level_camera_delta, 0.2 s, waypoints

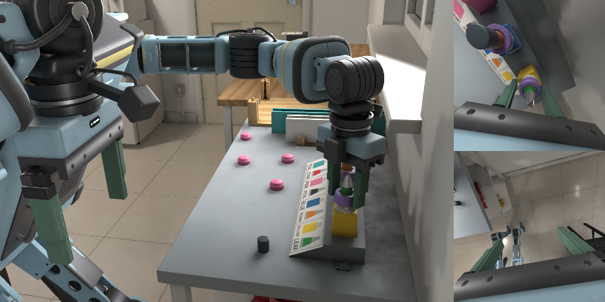R -155 245 398, 0 100 0, -23 0 -97, 110. L 191 404 691, 0 100 -1, 54 -1 -84, 48. Base. Camera 515, -2 41 91, 100 5 0

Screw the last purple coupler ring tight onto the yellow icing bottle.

R499500501 L500500500500500500485 B499500500
